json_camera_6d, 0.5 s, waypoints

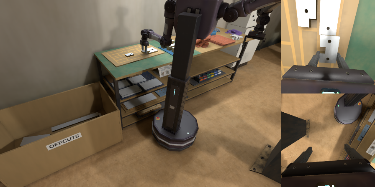R 906 -380 1312, 0 80 61, -82 -35 46, 110. L 43 -494 1858, 0 79 61, 55 51 -66, 54. Base. Camera 1635, 0 -79 -61
{"right": {"position": [0.906, -0.380, 1.312], "rotation": [-0.578, 0.495, -0.649, -0.816, -0.350, 0.460], "gripper": 0.110}, "left": {"position": [0.043, -0.494, 1.858], "rotation": [0.833, -0.337, 0.438, 0.553, 0.506, -0.662], "gripper": 0.054}, "base": [0.000, 0.000, 0.000]}

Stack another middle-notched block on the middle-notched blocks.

{"right": {"position": [0.907, -0.380, 1.312], "rotation": [-0.578, 0.494, -0.649, -0.816, -0.350, 0.460], "gripper": 0.110}, "left": {"position": [0.229, -0.529, 1.840], "rotation": [0.846, -0.328, 0.420, 0.533, 0.513, -0.673], "gripper": 0.044}, "base": [0.000, 0.000, 0.000]}
